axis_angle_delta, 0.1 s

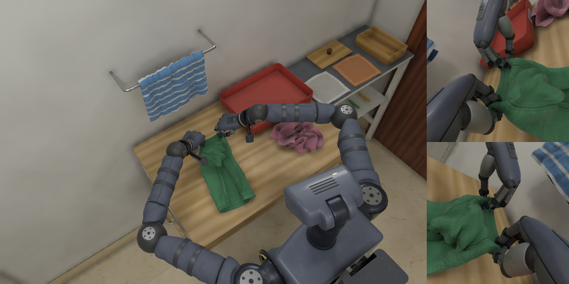R 641 -64 917, 22 4 -97, 64 75 17, 0, tips 13 47 120, 20 59 125, 3 60 125, -12 53 122, -27 55 109. L 650 60 916, 21 -10 -97, -46 87 -19, 0, tips 12 -47 121, 21 -59 126, 3 -59 125, -12 -52 122, -28 -54 109. Base. Camera -118 374 2099, 52 -26 -81, -54 -84 -8

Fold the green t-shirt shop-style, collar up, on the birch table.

right position: -2.1 0.3 1.5; rotation: -0.02 -0.95 -0.30 3.3; thumb: 0.7 3.0 -1.9; index: 0.0 -2.4 -1.1; middle: 0.1 -1.3 -0.5; ring: 0.0 0.0 0.0
left position: -1.9 0.4 1.5; rotation: -0.13 -0.92 -0.37 2.7; thumb: 0.9 -3.1 -1.9; index: -0.1 2.5 -1.2; middle: 0.2 1.2 -0.5; ring: 0.0 0.0 0.0; little: 0.0 0.0 0.0
base: 0.0 0.0 0.0
